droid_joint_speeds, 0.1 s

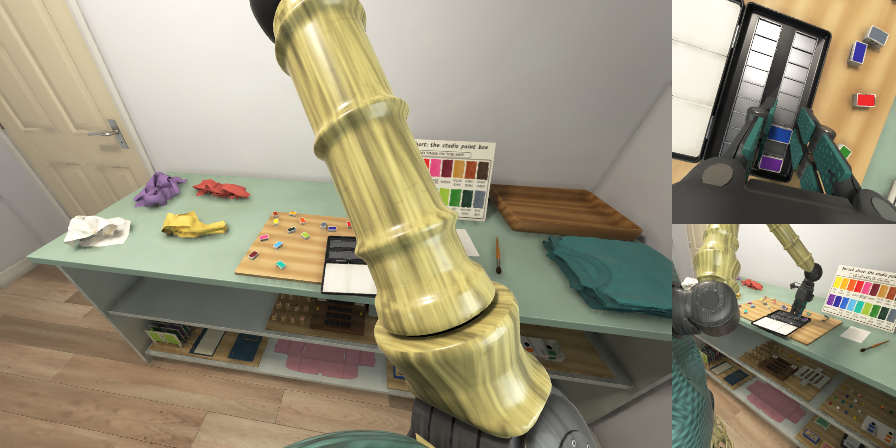R joints 137 2 -53 120 69 -57 34, 535 -554 59, 24 24 -94, 73 -68 1, 29. Torso joints 527. Base. Head -40 36. Camera 118 -57 572, 62 -52 -59, -64 -77 0

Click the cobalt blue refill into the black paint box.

[-0.05, 0.06, 0.05, -0.01, 0.06, 0.06, -0.06, 0.84, 0.000, 0.000, 0.000, 0.00, 0.00, 0.00]
